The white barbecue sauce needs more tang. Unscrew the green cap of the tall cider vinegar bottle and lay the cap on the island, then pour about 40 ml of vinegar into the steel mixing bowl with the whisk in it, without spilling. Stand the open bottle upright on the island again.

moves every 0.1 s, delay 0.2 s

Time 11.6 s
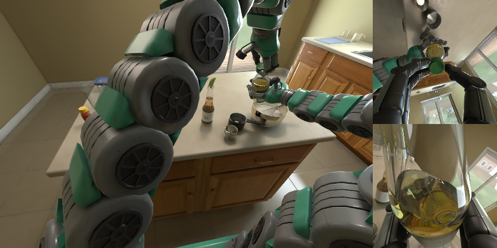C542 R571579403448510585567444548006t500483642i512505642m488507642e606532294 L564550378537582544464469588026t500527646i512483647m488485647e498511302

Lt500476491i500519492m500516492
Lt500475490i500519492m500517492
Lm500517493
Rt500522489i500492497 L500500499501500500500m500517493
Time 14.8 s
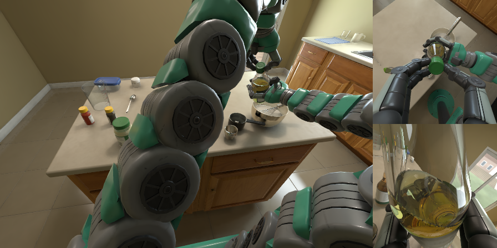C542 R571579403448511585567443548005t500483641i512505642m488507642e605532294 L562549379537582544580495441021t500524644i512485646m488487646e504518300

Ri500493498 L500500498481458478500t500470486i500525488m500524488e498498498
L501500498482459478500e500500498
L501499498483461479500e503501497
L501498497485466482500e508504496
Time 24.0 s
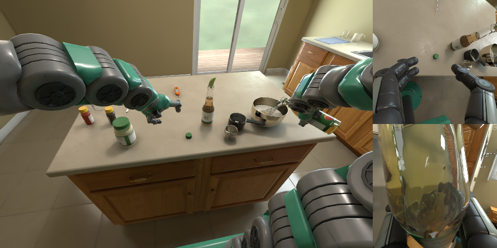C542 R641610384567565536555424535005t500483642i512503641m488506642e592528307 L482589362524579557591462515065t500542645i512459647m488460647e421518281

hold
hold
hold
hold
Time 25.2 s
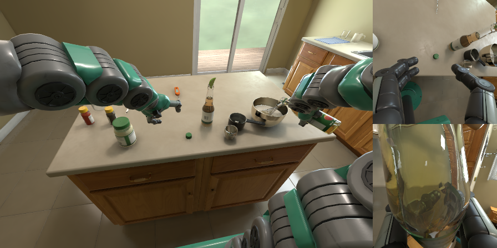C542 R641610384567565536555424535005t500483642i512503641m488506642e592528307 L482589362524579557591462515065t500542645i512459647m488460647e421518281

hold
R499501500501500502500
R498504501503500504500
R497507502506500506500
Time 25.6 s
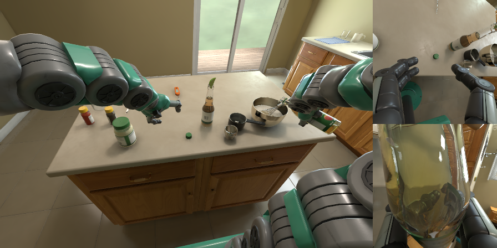C542 R641610384567565536555424535005t500483642i512503641m488506642e592528307 L482589362524579557591462515065t500542645i512459647m488460647e421518281

R496509504509499508500
R495508505511499511500
R494505505513500513500
R493499506514500514500
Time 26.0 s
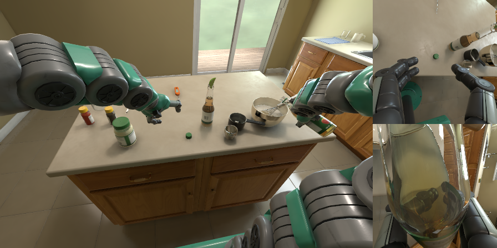C542 R640614385561566544562426526005t500483642i512503641m488506642e595530305 L482589362524579557591462515065t500542645i512459647m488460647e421518281

R494494507514499513500
R498491509514499513500
R503490511514499513500
R510491512514499513500
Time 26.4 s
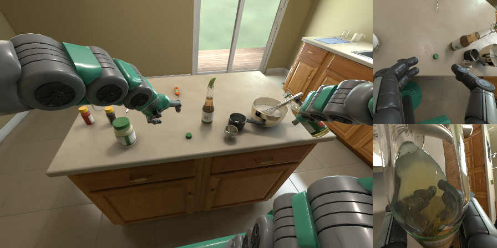C542 R638614389549566558575434512005t500483642i512503641m488506642e603533296 L482589362524579557591462515065t500542645i512459647m488460647e421518281

R513493514514499514500
R516494514514499513500
R517494516515499513500e524521491
R520494515515500513500e523521493
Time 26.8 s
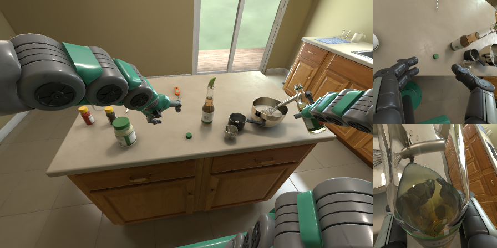C542 R642611395536560571586449500005t500483642i512503641m488506642e612539290 L482589362524579557591462515065t500542645i512459647m488460647e421518281

R520493515515499513500e521519497
R518492515515499512500e519517499
R520493516515500512500e517516503
R519495516514500513500e517517506
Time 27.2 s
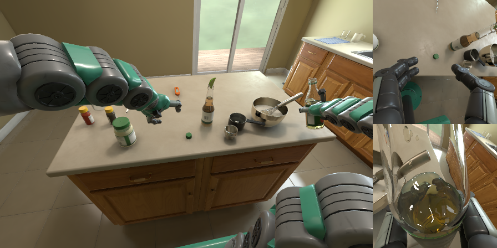C542 R650609402525550583594467491005t500483642i512503641m488506642e622548287 L482589362524579557591462515065t500542645i512459647m488460647e421518281

R519494515514500513500e516516508
R519497517516499515500e518518512
R516504515513499512500e516518514
R513508510511500508500e513519512
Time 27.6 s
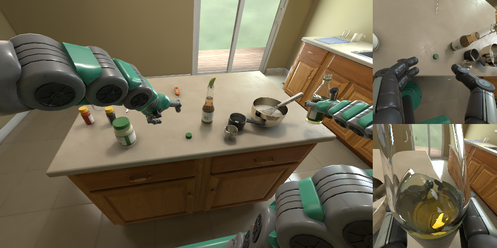C542 R657606409519538591598483486004t500483642i512502641m488506642e629554290 L482589362524579557591462515065t500542645i512459647m488460647e421518281

R509517507508500506500e512521511
R506522504e509519509
R502523502501501501500e506515508
R500519500e504509506
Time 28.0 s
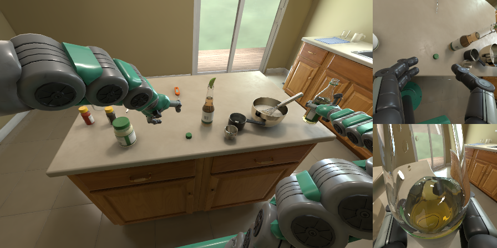C542 R663612414513524596599500486004t500483642i512502641m488506642e635562295 L482589362524579557591462515065t500542645i512459647m488460647e421518281

R500511499e503503505
R500505499e502500504
R500503500e501499503
Re501498503
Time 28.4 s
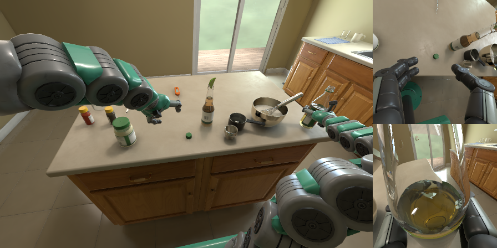C542 R663620414514523596599501486004t500483642i512502641m488506642e637568297 L482589362524579557591462515065t500542645i512459647m488460647e421518281

hold
R500499499
hold
hold
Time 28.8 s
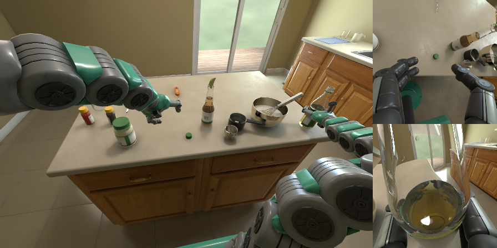C542 R663620414514523596599501486004t500483642i512502641m488506642e637569298 L482589362524579557591462515065t500542645i512459647m488460647e421518281

R500493500
R499486500
R499476499
R498469498498500499500
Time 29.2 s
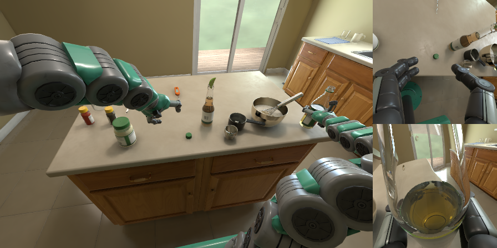C542 R663619414514523596599501485004t500483642i512502641m488506642e637568297 L482589362524579557591462515065t500542645i512459647m488460647e421518281

R495470495495500497500
R491477492492500494500
R486488488489500491500
R483496486487500489500
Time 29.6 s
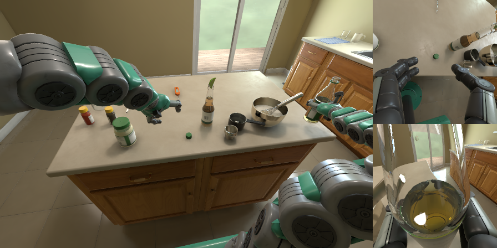C542 R662608413515526595599497485004t500483642i512502641m488506642e634557296 L482589362524579556591462515065t500542645i512459647m488460647e421518281

R482500485486500489500
R482502484485500489500
R481502484484500488500e488507483
R480503485484500488500e487500490
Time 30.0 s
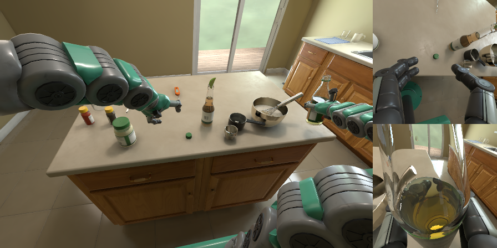C542 R656607407520538590597481487004t500483642i512502641m488506642e628552290 L482589362524579556591462515065t500542645i512459647m488460647e421518281

R479503484484500488500e484483499
R480503483484500488500e480470506
R480504484484500488500e477464511
R481506484484500488500e475465514
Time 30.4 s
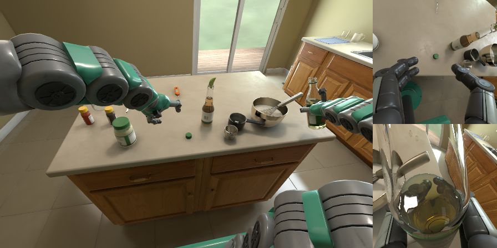C542 R648608399529553580591460493004t500483642i512502641m488506642e623554283 L482589362524579556591462515065t500542645i512459647m488460647e421518281

R481507484483500488500e475471514
R483506484484500488500e475475515
R487505486484500489500e476478517
R492506488485501489500e478481519
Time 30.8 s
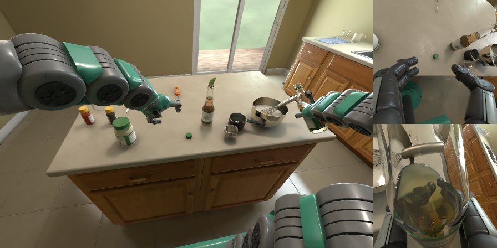C542 R640610392540561568582443503004t500483642i512502641m488506642e614543286 L482589362524579556591462515065t500542645i512459647m488460647e421518281

R497506491486501489500e481485521
R502507493486500490500e484489521
R504506494487500491500e487492521
R503505495488500492500e488494519
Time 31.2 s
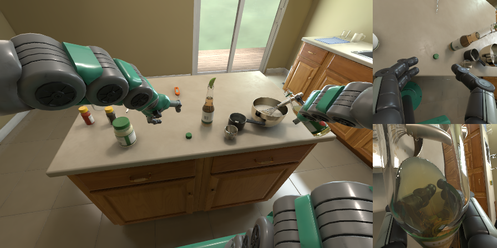C542 R638612388550565557573433513004t500483642i512502641m488506642e606536292 L482589362524579557591462515065t500542645i512459647m488460647e421518281

R503503496490500493500e489495517
R503500497491501493500e489495515
R501496497492500494500e490495512
R500493498493500495500e491494509
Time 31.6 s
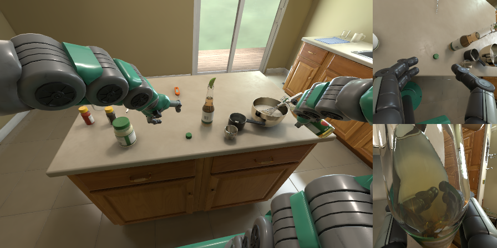C542 R640615385559567546564427525004t500483642i512502641m488506642e601534299 L482589362524579557591462515065t500542645i512459647m488460647e421518281

R501492498494500496500e491494508
R501492498494501496500
R500492498495500496500
R500493499496500497500
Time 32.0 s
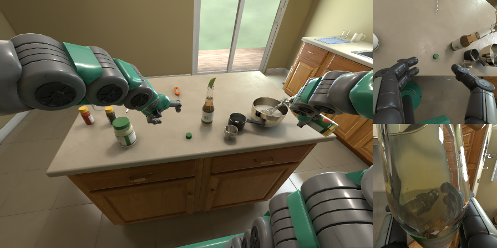C542 R641612384564566540558425531004t500483642i512502641m488506642e597531303 L482589362524579557591462515065t500542645i512459647m488460647e421518281

R501495500497500498500
R500496500497500499500
hold
hold
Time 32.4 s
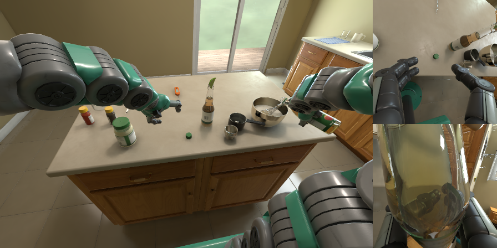C542 R641610384567565537555424535004t500483642i512502641m488506642e595530305 L482589362524579557591462515065t500542645i512459647m488460647e421518281

hold
R500501500501500502500
R499504501503500504500
R497506502506500506500
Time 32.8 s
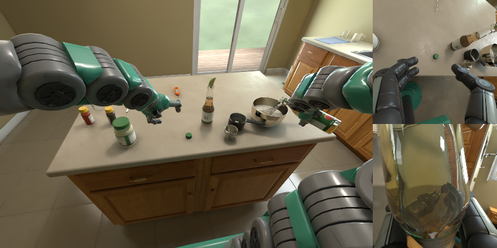C542 R641610384567565537555424535004t500483642i512502641m488506642e595530306 L482589362524579557591462515065t500542645i512459647m488460647e421518281

R496508503509500508500
R496506503511500511500
R495503504513500513500
R494497506514500513500
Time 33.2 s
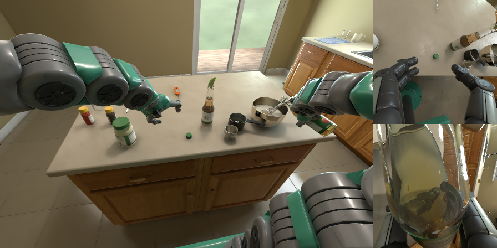C542 R640613385561566544561426527004t500483642i512502641m488506642e598531303 L482589362524579557591462515065t500542645i512459647m488460647e421518281

R495493506514500513500
R499491508514499513500
R504491510514499514500
R510492512514499514500
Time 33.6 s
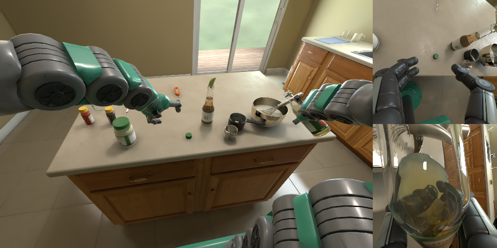C542 R638612389549566557574434512004t500483642i512502641m488506642e604535295 L482589362524579556591462515065t500542645i512459647m488460647e421518281

R514493514514499513500
R517494515514499513500e519511494
R519495515514500513500e518509497
R519496515515500513500e519514497
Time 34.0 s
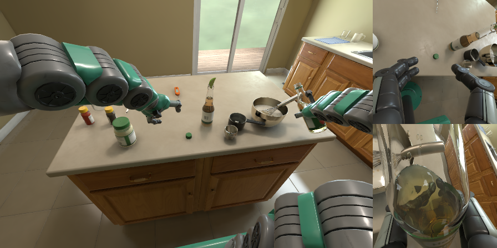C542 R642610395536561571586448500004t500483642i512502641m488506642e613541288 L482589362524579557591462515065t500542645i512459647m488460647e421518281

R518495514515500513500e520518497
R518494515515499513500e519518499
R519495515515499512500e518517503
R519496515515500512500e517516506
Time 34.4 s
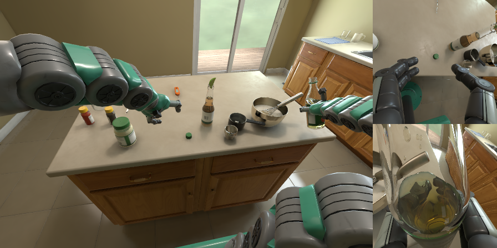C542 R650608402526550583594467491004t500483642i512502641m488506642e622547287 L482589362524579557591462515065t500542645i512459647m488460647e421518281

R520495515514500513500e516516509
R518499517515499514500e518518513
R517506517514499514500e518522515
R513511512511500510500e514523511
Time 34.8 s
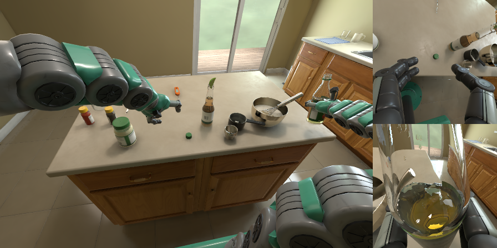C542 R658606409518536591598485487004t500483642i512502641m488506642e628553290 L482589362524579557591462515065t500542645i512459647m488460647e421518281

R509518507507501506500e512523509
R506522503504501503500e509520507
R502523501e507516507
R500520500500500501500e505510506
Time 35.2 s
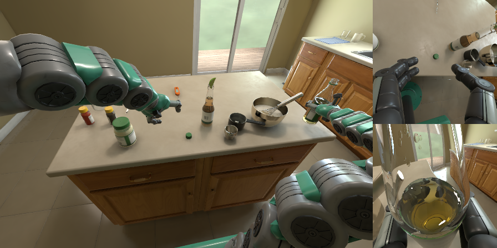C542 R663612414514524596599500486004t500483642i512502641m488506642e634562295 L482589362524579557591462515065t500542645i512459647m488460647e421518281

R500512500e503504506
R500505500e502498505
R500502499e501495505
R500501499e501495504
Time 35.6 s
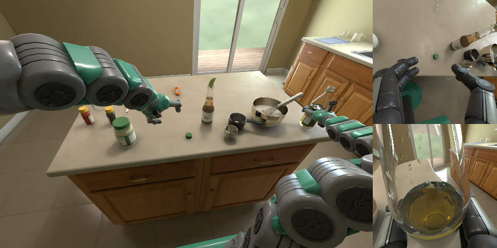C542 R663620414514523596599501486004t500483642i512502641m488506642e637568297 L482589362524579557591462515065t500542645i512459647m488460647e421518281

Re500496503
Re500496503
hold
hold
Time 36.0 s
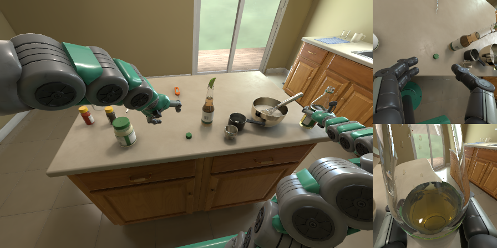C542 R663620414514523596599501486004t500483642i512502641m488506642e637568298 L482589362524579557591462515065t500542645i512459647m488460647e421518281

R500500500500500500500t500518492i500491496m500488495
R500499500t500506498i500497499m500496499
Rt500499500i500501500m500501500
Rt500499500i500501500m500501500
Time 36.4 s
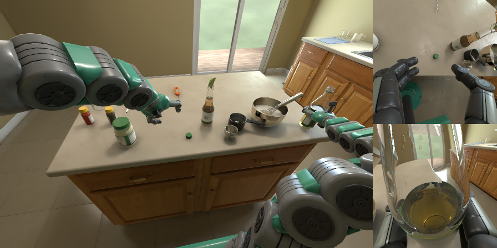C542 R663620414514523596599501486004t500483642i512502641m488506642e637568298 L482589362524579557591462515065t500542645i512459647m488460647e421518281

Rt500500499i500502500m500501500
Rt500500499i500502500m500502500
Rt500495501i500509502m500508501
R499500499t500485502i500525504m500522502
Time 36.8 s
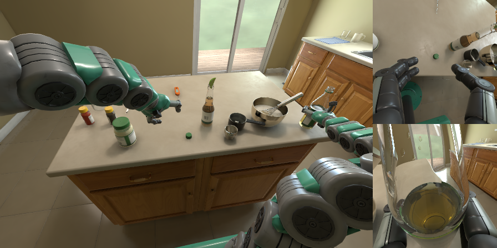C542 R663620414514523596599501486011t500479642i512505641m488508643e637568298 L482589362524579557591462515065t500542645i512459647m488460647e421518281

R499499497t500476503i500536504m500527503
R499499495t500475502i500535503m500527503
R499498490t500479501i500525501m500523502
R498496484t500482500i500518500m500521500
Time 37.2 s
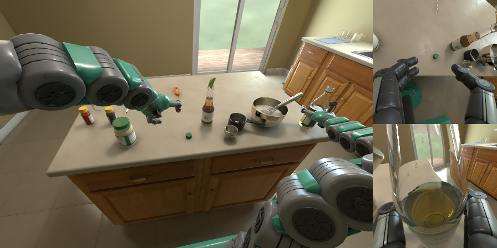C542 R663620414514523596599501486051t500462645i512531646m488529645e637568297 L482589362524579557591462515065t500542645i512459647m488460647e421518281

R496494477t500484500i500516500m500520500
R495491471t500485500i500515500m500518500e499487473
R496489465t500491500e498480470
R495488460t500497500
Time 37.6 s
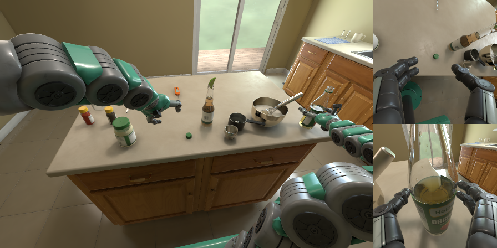C542 R662618406514523596599501485098t500439646i512555646m488554647e637567290 L482589362524579556591462515065t500542645i512459647m488460647e421518281

R495483458t500502500i500502500
R494478457
R494474458 L500500500
R495473460
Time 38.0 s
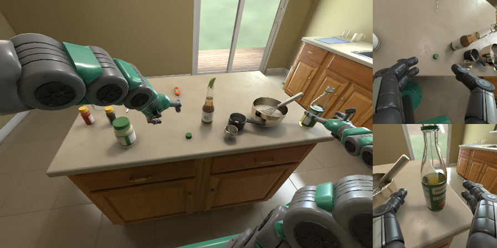C542 R659612389515523596599501485110t500435646i512562646m488563647e635560274 L482589362524579556591462515065t500542645i512459647m488460647e421518281

R496474466e480466478
R497477472
R498484481
R499490488
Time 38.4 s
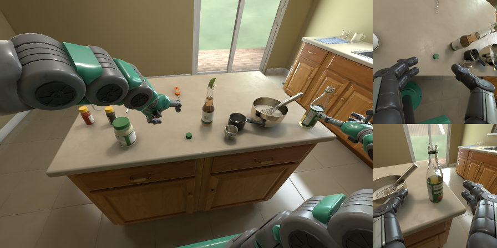C542 R657600373515523596599501485110t500436646i512563646m488563647e627547261 L482589362524579556591462515065t500542645i512459647m488460647e421518281

R500495494
R500498498
hold
hold
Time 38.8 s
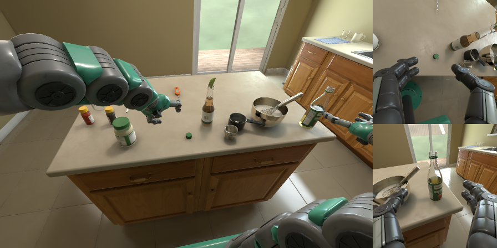C542 R657597368514523596599501485110t500436646i512563646m488563647e623541258 L482589362524579557591462515065t500542645i512459647m488460647e421518281

hold
hold
hold
hold
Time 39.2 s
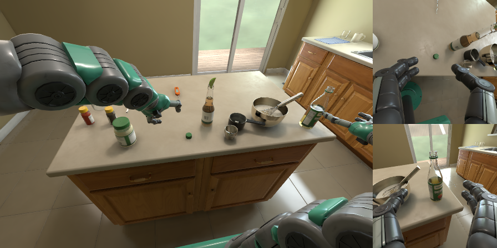C542 R657597369514523596599501486110t500436646i512563646m488563647e623541258 L482589362524579557591462515065t500542645i512459647m488460647e421518281

hold
hold
hold
hold
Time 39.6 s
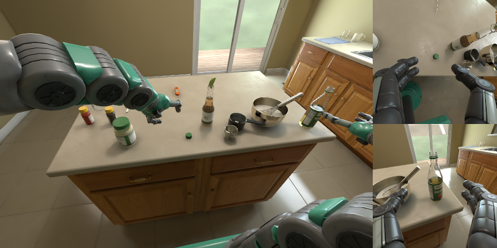C542 R657597369514523596599501486110t500436646i512563646m488563647e623541258 L482589362524579557591462515065t500542645i512459647m488460647e421518281

hold
hold
hold
hold
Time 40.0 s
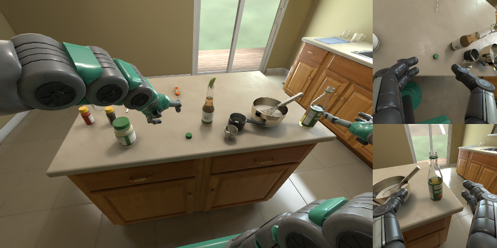C542 R657597369514523596599501486110t500436646i512563646m488563647e623541258 L482589362524579557591462515065t500542645i512459647m488460647e421518281

hold
hold
hold
hold
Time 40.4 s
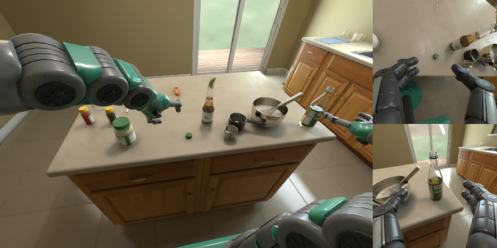C542 R657597369514523596599501486110t500436646i512563646m488563647e623541258 L482589362524579557591462515065t500542645i512459647m488460647e421518281

done
